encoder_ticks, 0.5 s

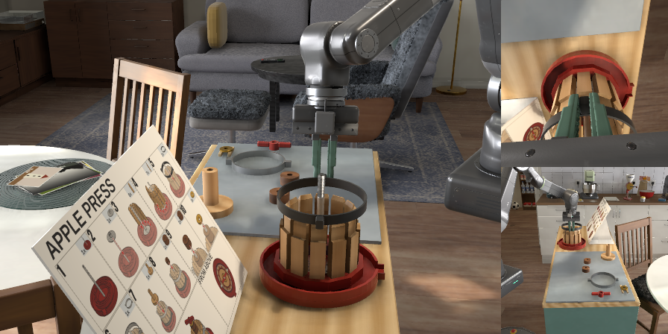R joints -74 40 76 10 56 130, 248 535 153, -10 18 -98, -88 -48 1, 12. Torso joints 506. Base. Camera -258 1418 561, 56 -74 -36, -80 -60 -1
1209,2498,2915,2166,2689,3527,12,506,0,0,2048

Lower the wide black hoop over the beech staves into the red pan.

1213,2520,2944,2192,2620,3504,0,506,0,0,2048
